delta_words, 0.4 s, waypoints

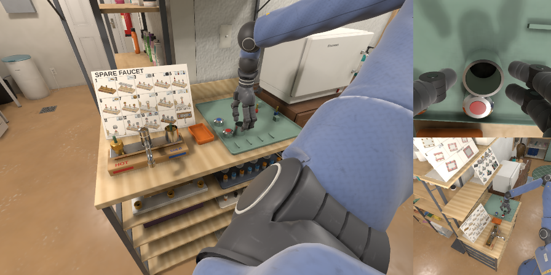R 155 457 708, -1 100 0, 37 1 -93, 59, tips 0 -42 177, 15 40 178, -15 41 179. Base. Head -56 37. Camera 521, 0 61 79, 100 0 0

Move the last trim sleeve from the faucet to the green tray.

R left 37 up 52 near 15 tipaway 0 open 1t500499500m500501500 B500500500
